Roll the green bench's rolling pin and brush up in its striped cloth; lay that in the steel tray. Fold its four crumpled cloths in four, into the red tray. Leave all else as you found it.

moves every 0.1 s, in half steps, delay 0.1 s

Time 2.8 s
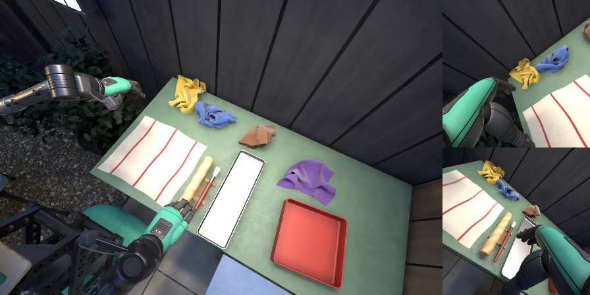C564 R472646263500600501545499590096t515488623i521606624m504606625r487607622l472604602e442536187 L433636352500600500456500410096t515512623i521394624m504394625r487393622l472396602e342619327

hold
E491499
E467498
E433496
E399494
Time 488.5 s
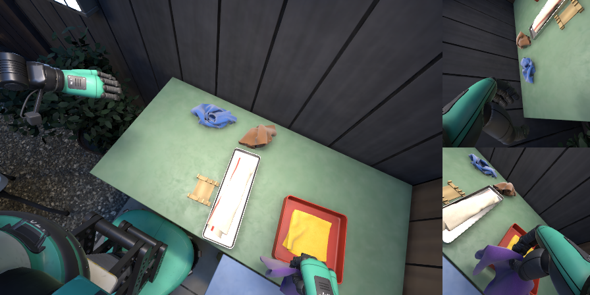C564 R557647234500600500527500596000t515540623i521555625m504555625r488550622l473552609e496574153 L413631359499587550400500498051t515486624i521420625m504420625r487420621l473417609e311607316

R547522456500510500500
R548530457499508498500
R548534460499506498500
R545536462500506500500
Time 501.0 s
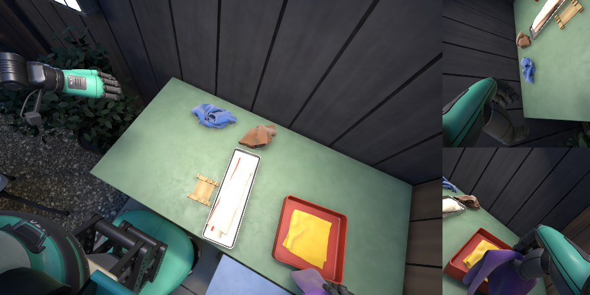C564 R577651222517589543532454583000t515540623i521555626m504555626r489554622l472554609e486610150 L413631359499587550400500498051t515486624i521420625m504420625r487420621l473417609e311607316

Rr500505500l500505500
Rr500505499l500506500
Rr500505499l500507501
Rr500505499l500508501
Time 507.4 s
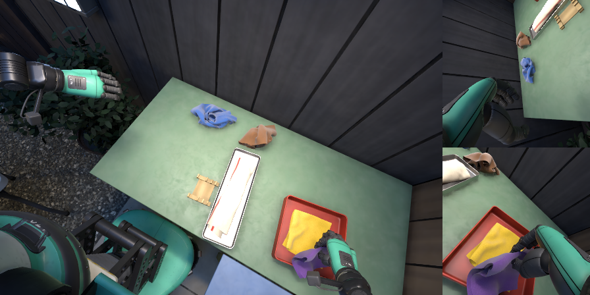C564 R586670246500600500536499593010t512545622i521555626m504585625r488594622l474591608e518593173 L413631359499587550400500498051t515486624i521420625m504420625r487420621l473417609e311607316

hold
R500498500500504500500
R500494500500506500500
R499492498500510500500
R499492498498516501500
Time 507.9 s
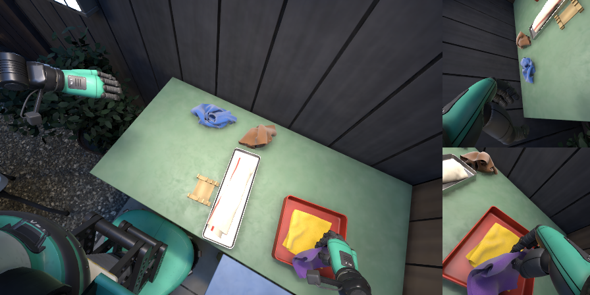C564 R586670246500600501539499592010t512545622i521555626m504585625r488594622l473592608e518593173 L413631359499587550400500498051t515486624i521420625m504420625r487420621l473417609e311607316

R500492500500520500500
R499490503500520500500
R501490502500522500500
R500492500500524500500
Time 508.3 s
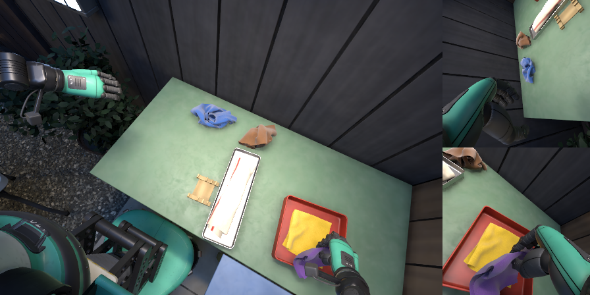C564 R586668246500600500551500586010t512545622i521555626m504585625r488594622l473592608e517592171 L413631359499587550400500498051t515486624i521420625m504420625r487420621l473417609e311607316

R500494500500524500500
R500496500499522498500
R499496503497522499500
R501498502498522501500
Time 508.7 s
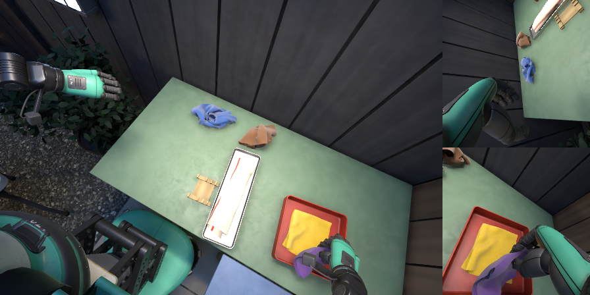C564 R586667246500600500564500576010t512545622i521555626m504585625r488594622l473593608e516590170 L413631359499587550400500498051t515486624i521420625m504420625r487420621l473417609e311607316

R501498502500522500500
R499500503500524500500e501506497
R500502507500524500500
R501504509500522500500
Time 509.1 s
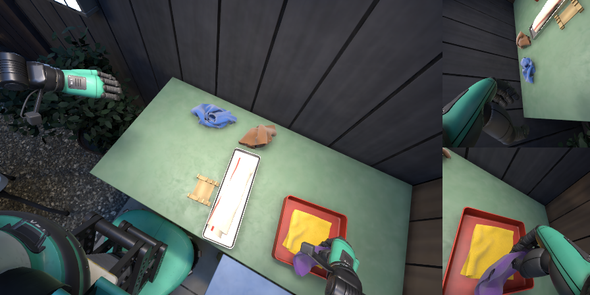C564 R586667246500600500575500566010t512545622i521555626m504585625r488594622l473593608e516590169 L413631359499587550400500498051t515486624i521420625m504420625r487420621l473417609e311607316

R502508511499522498500
R503508512499522498500
R503508512500522500500
R502508513500518500500
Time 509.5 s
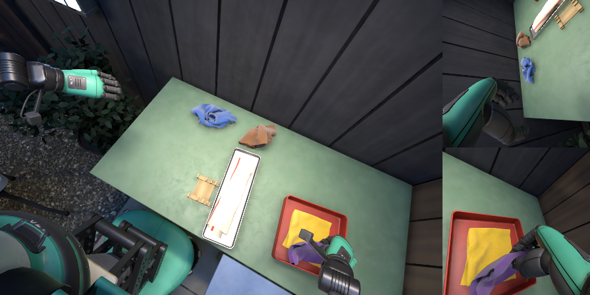C564 R587668249500600500585500552010t512546622i521555626m504585625r488594622l473593608e518590172 L413631359499587550400500498051t515486624i521420625m504420625r487420621l473417609e311607316

R505510514500512500500
R505514514500506500500
R506516515500504500500
R504516517
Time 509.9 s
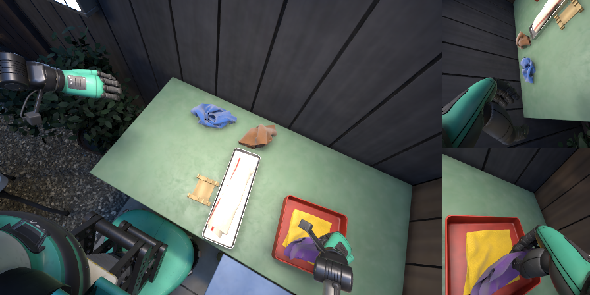C564 R587671252499600500589501545010t512546622i521555626m504585625r488594622l473593608e520590175 L413631359499587550400500498051t515486624i521420625m504420625r487420621l473417609e311607316

R505518518499502498500
R507522517499502498500
R506522515
R506518515502502499500
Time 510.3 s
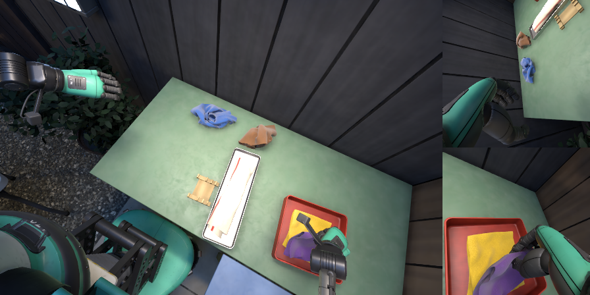C564 R589675255500600500590500544010t512546622i521555626m504585625r488594622l473594608e523591180 L413631359499587550400500498051t515486624i521420625m504420625r487420621l473417609e311607316

R505514514
R503510508500502500500
R501506504
hold
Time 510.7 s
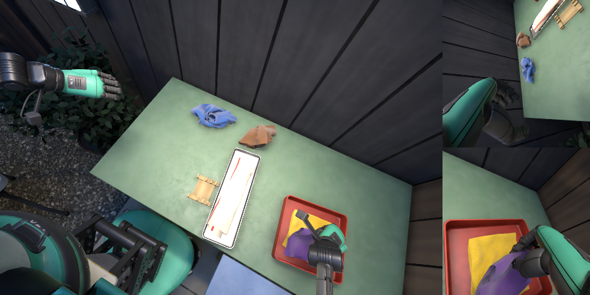C564 R589678258500600500590500543010t512546622i521555626m504585625r488594622l473594607e525591184 L413631359499587550400500498051t515486624i521420625m504420625r487420621l473417609e311607316

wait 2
R501502502
R502504503
R503508508
R503512512
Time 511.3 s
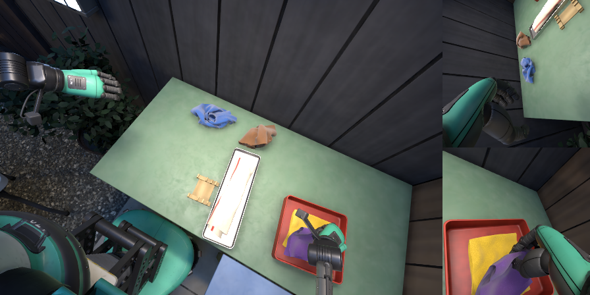C564 R590679258500600500590500543010t512546622i521555626m504585625r488594622l473594607e525591185 L413631359499587550400500498051t515486624i521420625m504420625r487420621l473417609e311607316

R505516514498502501500
R506516515
R505516518
R505516518500502500500
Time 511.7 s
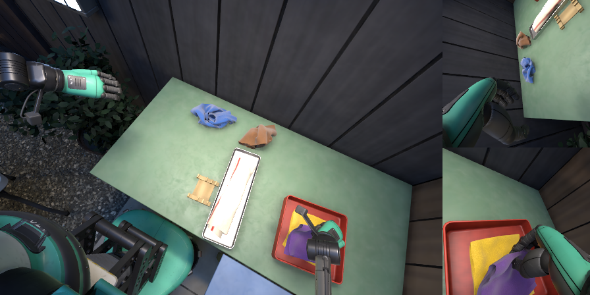C564 R591682261499600499591501542010t512546621i521555626m504585625r488594622l473594607e527592189 L413631359499587550400500498051t515486624i521420625m504420625r487420621l473417609e311607316

R505516518499502503500
R507516517499502503500
R506514515498502504500
R505512514
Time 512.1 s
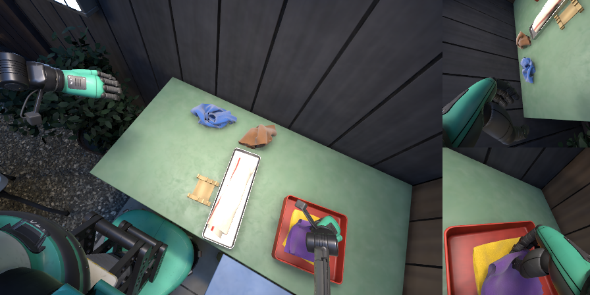C564 R592685264498600499591503541010t512546621i521555626m504585625r488594622l473594607e529593195 L413631359499587550400500498051t515486624i521420625m504420625r487420621l473417609e311607316

R502508511499502503500
R502506506
hold
hold
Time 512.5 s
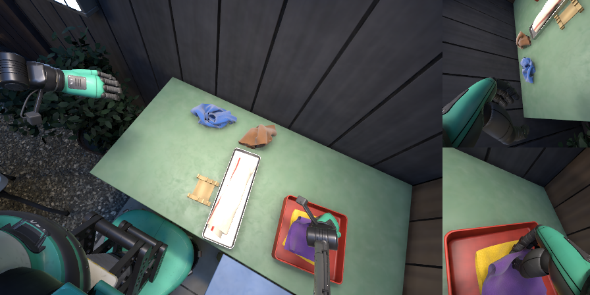C564 R592687267495600498592505540009t512546621i521555626m504585625r488594622l473594607e530593199 L413631359499587550400500498051t515486624i521420625m504420625r487420621l473417609e311607316

hold
hold
R502498503t504475503i500517500m500485500r500476500l500480502
R505498504t505464502i499523498m500489500r500481500l499485502
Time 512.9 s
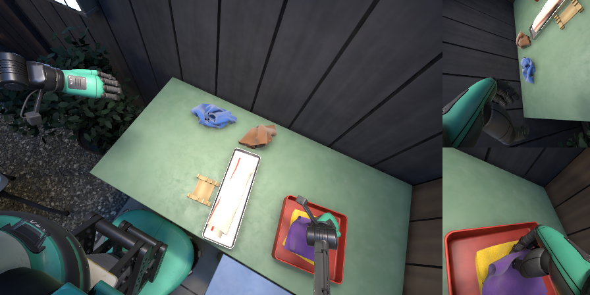C564 R592688267495600498592505540010t512546621i521556626m504585626r488593622l473593608e530593199 L413631359499587550400500498051t515486624i521420625m504420625r487420621l473417609e311607316

R506496505t506457501i499531497m500496500r500490499l499494500
R508496504t501483500i500513499l500502499
R506494505t499500501i500501501
R505494504t498508501
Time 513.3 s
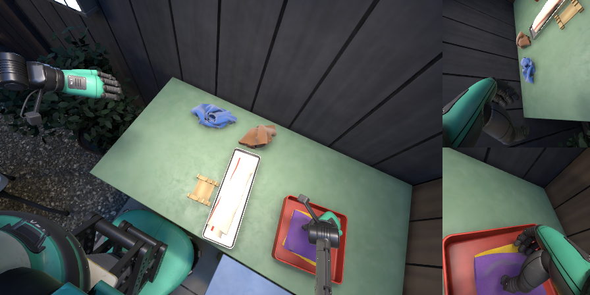C564 R594687268495600498592505540057t517508624i521582624m504577626r487578621l473581609e530594200 L413631359499587550400500498051t515486624i521420625m504420625r487420621l473417609e311607316

Ri500497501
hold
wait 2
R500496500
R501492502500498500500
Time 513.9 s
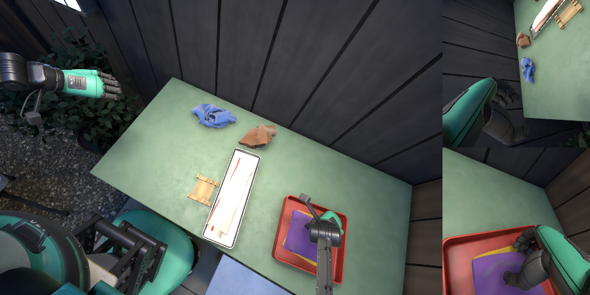C564 R594686269495600498592505540048t516515625i521578626m504578626r487578621l473580609e530593201 L413631359499587550400500498051t515486624i521420625m504420625r487420621l473417609e311607316

R502486503
R505484504499498498500
R505482504499496498500
R503484505
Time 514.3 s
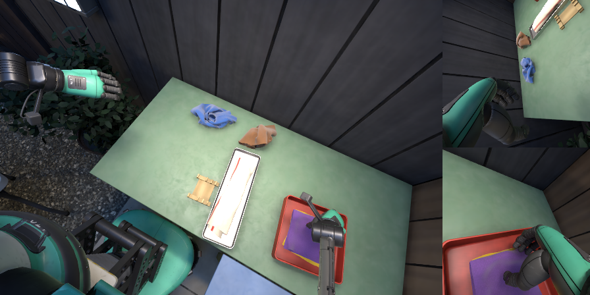C564 R595684269496600498591504541048t515515625i521578626m504578626r487578621l473580609e530593200 L413631359499587550400500498051t515486624i521420625m504420625r487420621l473417609e311607316

R502486503500498500500
R501490502502498499500
hold
hold
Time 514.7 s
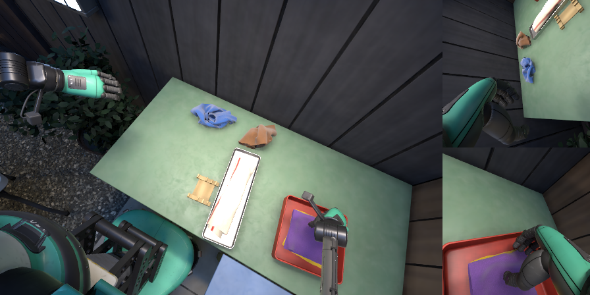C564 R596681270497600498590504543048t515515625i521578626m504578626r487578621l473580609e530593200 L413631359499587550400500498051t515486624i521420625m504420625r487420621l473417609e311607316

hold
R497484502500496500500t500498500i500502500m500503500r500502500l500502500
R492468506501492497500
R485448510502488496500r500502500
R478436515504484495500
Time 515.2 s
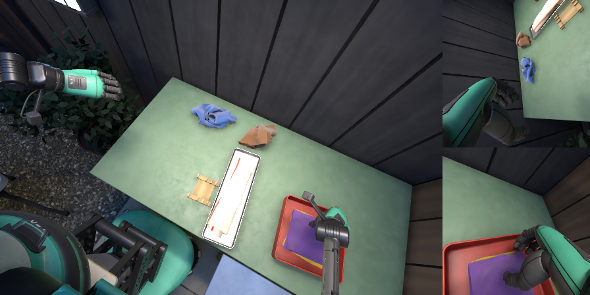C564 R595678270498600499589503545051t515514625i521579626m504580626r487580621l473582609e529592197 L413631359499587550400500498051t515486624i521420625m504420625r487420621l473417609e311607316

R473430521505480494500
R465438526505476494500
R459450535505474494500
R454462543507472496500
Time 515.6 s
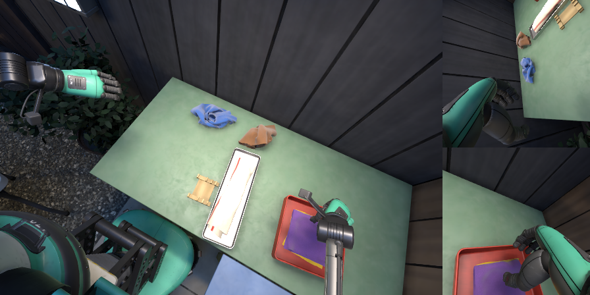C564 R590665275503600502582497557052t515514624i521580626m504581626r487581621l473582609e527590190 L413631359499587550400500498051t515486624i521420625m504420625r487420621l473417609e311607316

R448468552507470496500
R444472560507470496500
R441476569507472496500
R438478573507472496500
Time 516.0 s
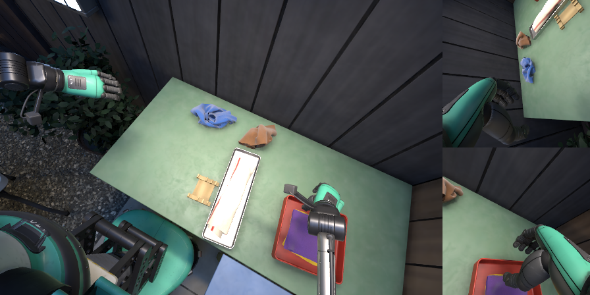C564 R579658285506600507568491572052t515514624i521580626m504581626r487581621l473582609e527590189 L413631359499587550400500498051t515486624i521420625m504420625r487420621l473417609e311607316

R436480577508472494500
R436484580509470496500
R437488579508470497500e513492540
R439492578507472496500e511490548
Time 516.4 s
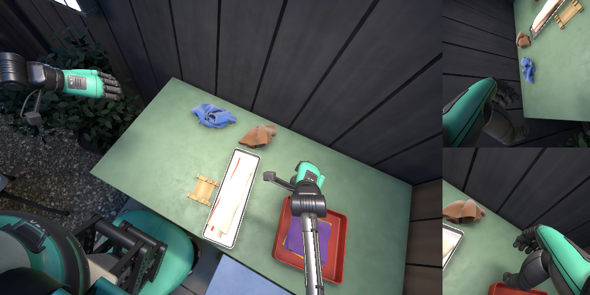C564 R568654299508599513554485583052t515514624i521580626m504581626r487581621l473582609e529590195 L413631359499587550400500498051t515486624i521420625m504420625r487420621l473417609e311607316

R444494577508474494500e509492549
R444502574508474497500e508496550
R447504572509476499500
R448506574509478499500
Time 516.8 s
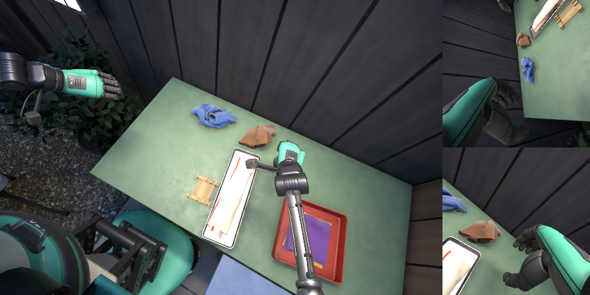C564 R555653318507598520534479592052t515514624i521580626m504581626r487581621l473582609e531588205 L413631359499587550400500498051t515486624i521420625m504420625r487420621l473417609e311607316

R450512575509478499500
R448516576509476499500
R449518578509478499500
R451520577509478499500e491504572
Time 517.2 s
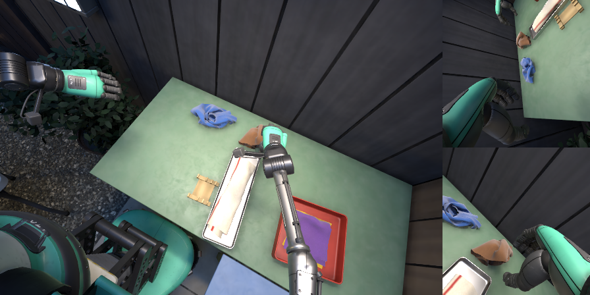C564 R544655334504596526518473595052t515514624i521580626m504581626r487581621l473582609e531589218 L413631359499587550400500498051t515486624i521420625m504420625r487420621l473417609e311607316

R454522575509478499500
R456524571509478499500
R458530570507478500500
R461534567507478500500
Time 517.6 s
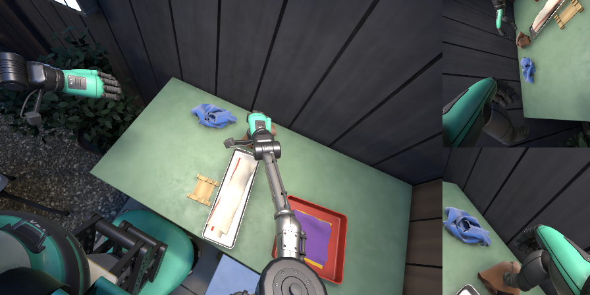C564 R534660350500595532503468595052t515514624i521580626m504581626r487581621l473582609e529591233 L413631359499587550400500498051t515486624i521420625m504420625r487420621l473417609e311607316

R466540560507480500500
R472542548506484498500
R479538533504490499500
R487528523503492501500
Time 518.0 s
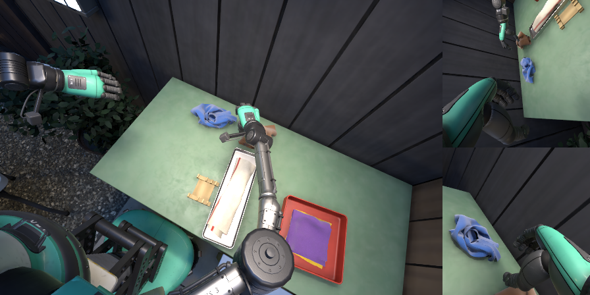C564 R527667363496593536489464593052t515514624i521580626m504581626r487581621l473582609e523606244 L413631359499587550400500498051t515486624i521420625m504420625r487420621l473417609e311607316

R493514512503496501500
hold
hold
hold
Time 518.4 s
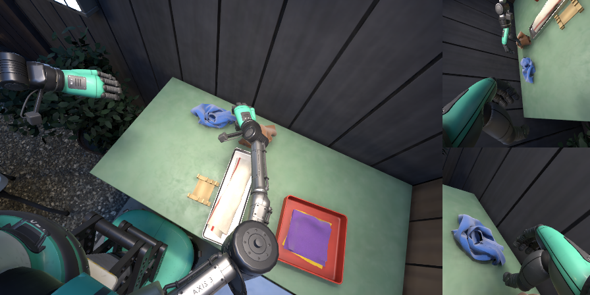C564 R525671366495593537486463592052t515514624i521580626m504581626r487581621l473582609e519611247 L413631359499587550400500498051t515486624i521420625m504420625r487420621l473417609e311607316

R499502506500502500500t500503500i500497500m500496500r500497500l500497500
R495506511500504500500t500504500i500498500m500498500r500496500l500496500
R492512517502504499500t500511499i500495499m500497499
R490516521503506501500t500501500i500499500
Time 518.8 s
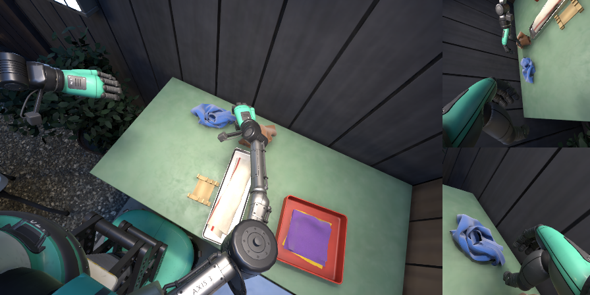C564 R524672367495593537488463592048t515516625i521578626m504578626r487578621l473580609e519611248 L413631359499587550400500498051t515486624i521420625m504420625r487420621l473417609e311607316

R490524524503508501500t500507499i500495499m500496499
R488526525503510501500t500497500i501500500m500499500
R488530525502510499500i500501500
R489530522502510499500
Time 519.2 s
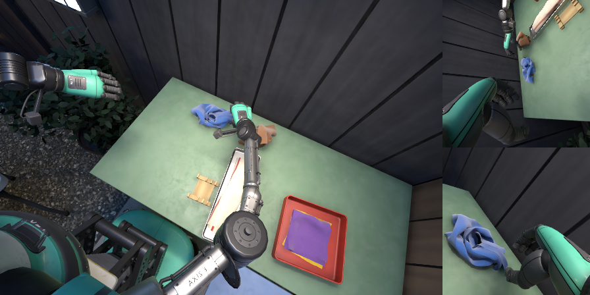C564 R522676372497592539493461592038t515522624i521574625m504575625r487577621l473578609e514614253 L413631359499587550400500498051t515486624i521420625m504420625r487420621l473417609e311607316

R491532518503510501500
R494532516504510499500
R495534513502508499500
R495532513502506499500
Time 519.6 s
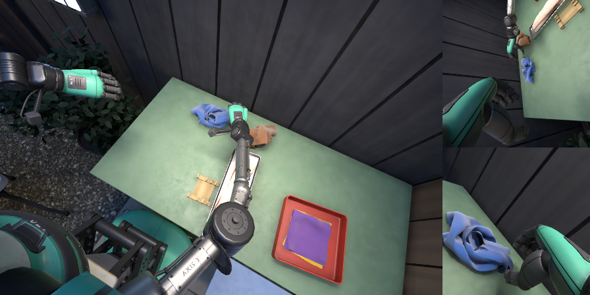C564 R521682376499592540498460592043t515518624i521576625m504576625r487577621l473578609e509618258 L413631359499587550400500498051t515486624i521420625m504420625r487420621l473417609e311607316

R495532511
R496530508500504500500
R498524504
R499516503
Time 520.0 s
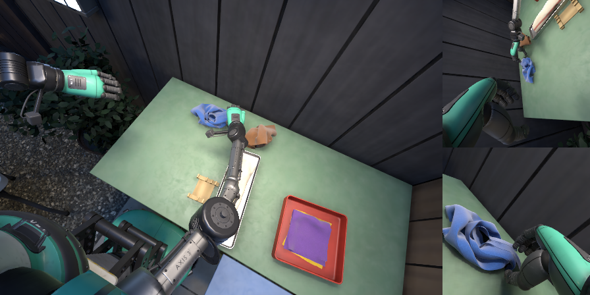C564 R520690378501591541502459591043t515518624i521576625m504576625r487577621l473578609e501623262 L413631359499587550400500498051t515486624i521420625m504420625r487420621l473417609e311607316

R500508500
hold
R500500500
hold
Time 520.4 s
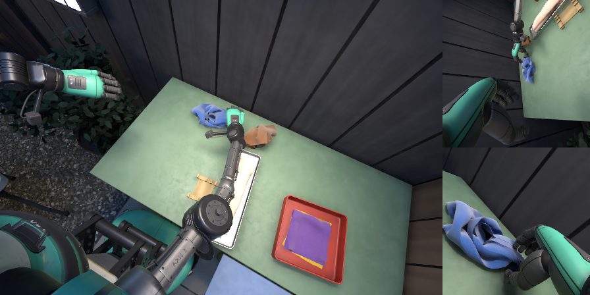C564 R520692378501591540503460591043t515518624i521576625m504576625r487577621l473578609e498625263 L413631359499587550400500498051t515486624i521420625m504420625r487420621l473417609e311607316

Rt499499500
Rt499502500i500498500m500498500r500498500l500497500
Rt500504500i500495500m500496500r500495500l500495500
Rm500496500l500495500
Rt500504500i500496500m500496500r500495500l499495500
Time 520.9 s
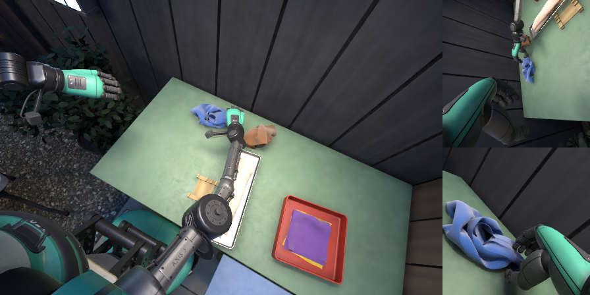C564 R520692379501591540503460591039t515520624i521574625m504574625r487575621l473576609e498625264 L413631359499587550400500498051t515486624i521420625m504420625r487420621l473417609e311607316

Rt500503500i500496500m500496500r500495500l499495500
Rt500503500i500496500m500496500l500495500
Rt500503500i500496500m500496500r500496500l500495500
Rt500503500i500496500m500496500r500496500l500495500
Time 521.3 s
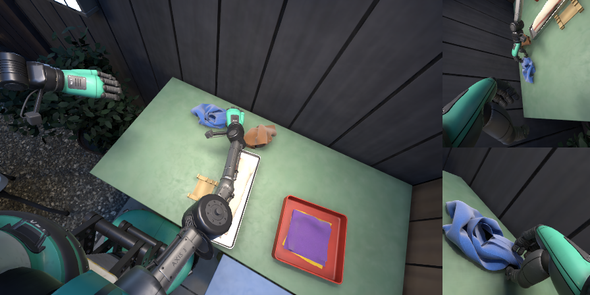C564 R520692379501591540503460591030t515524624i521569625m504569625r487568621l472569609e498625264 L413631359499587550400500498051t515486624i521420625m504420625r487420621l473417609e311607316

Rt500504500i500496500m500496500r500496500l500495500
Ri500496500m500496500r500496500l500495500
Rt500504500i500496500m500496500r500496500l500495500
Rt500504500i500495500m500496500r500496500l500495500
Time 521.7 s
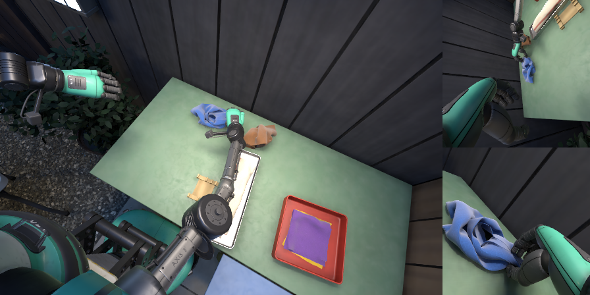C564 R520692379501591540503460591021t515528624i521564625m504564625r487564621l472563609e498625264 L413631359499587550400500498051t515486624i521420625m504420625r487420621l473417609e311607316

Rt500504500i500495500m500496500r500496500l500495500
Rt499504500i500495500m500496500r500496500l500495500
Rt499504500i500495500m500496500r500495500l500495500
Rt500504500i500495500m500496500r500495500l500495500
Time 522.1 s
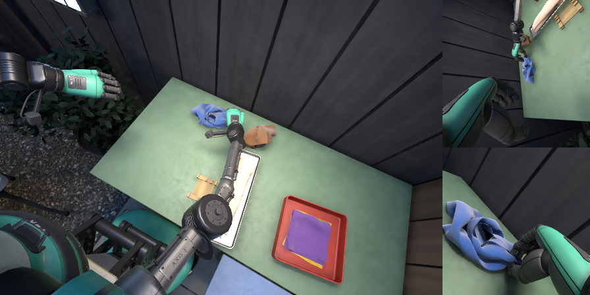C564 R520692379501591540503460591011t515532624i521558625m504559625r487559621l472557609e498625264 L413631359499587550400500498051t515486624i521420625m504420625r487420621l473417609e311607316

Rt500504500i500494500m500495500r500495500l500495500
Rt500505500i500494500m500495500r500495500l500495500
Rt500505500i500494499m500495500r500495500
Rt500506500i500494498m500495500r500495500
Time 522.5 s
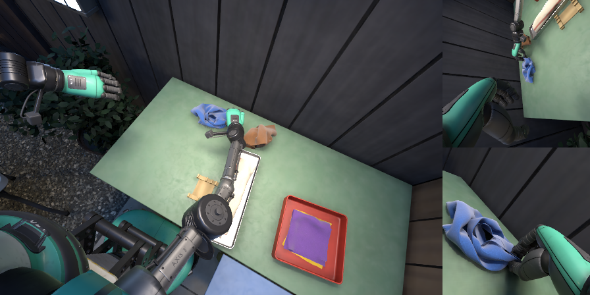C564 R520692379501591540503460591002t515536625i521553626m504553625r487552622l472550609e498625264 L413631359499587550400500498051t515486624i521420625m504420625r487420621l473417609e311607316

Rt500507500m500495500
Rt501505498m500499499
Rt502514495i499491497m500497498
Rt502522492i499487495m500494497
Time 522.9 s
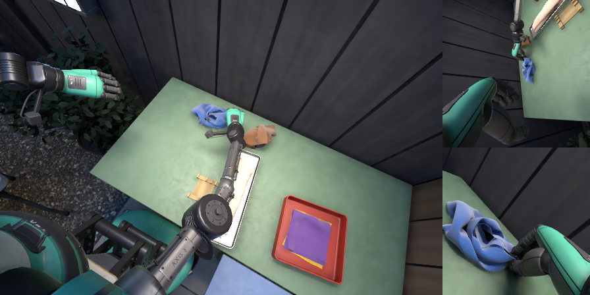C564 R520692379501591540503460591000t514537626i521552626m504550626r487547622l472549609e498625264 L413631359499587550400500498051t515486624i521420625m504420625r487420621l473417609e311607316

Rt503527490i498485494m500493497
hold
hold
Ri503484494
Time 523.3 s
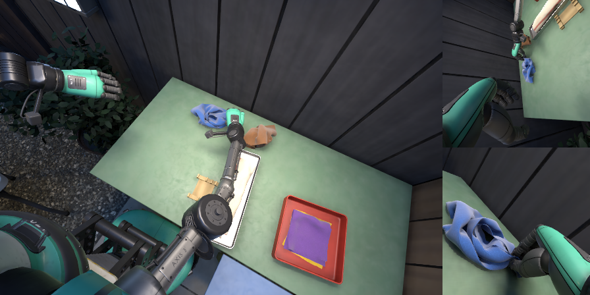C564 R520692379501591540503460591000t513538625i517552626m503550626r487547622l472549609e498625264 L413631359499587550400500498051t515486624i521420625m504420625r487420621l473417609e311607316

hold
hold
Rt503525490m501493497
hold
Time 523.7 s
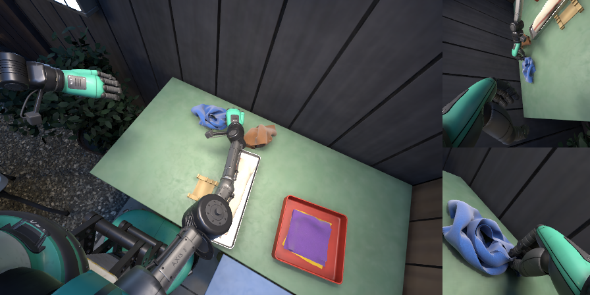C564 R520692379501591540503460591000t514540625i526547625m503550626r487547622l472549609e498625264 L413631359499587550400500498051t515486624i521420625m504420625r487420621l473417609e311607316

Rm502492496
hold
hold
hold
R498494501
